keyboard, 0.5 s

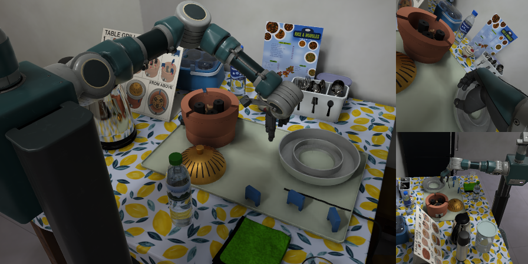R 200 683 882, -1 100 1, 13 -1 99, 28, tips 15 26 125, 23 68 126, 6 68 126, -10 40 66, -22 39 60. Base. Camera 845, -3 60 80, 100 4 0

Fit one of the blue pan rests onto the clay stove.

> d70 f24 s109 k1 e35 x1
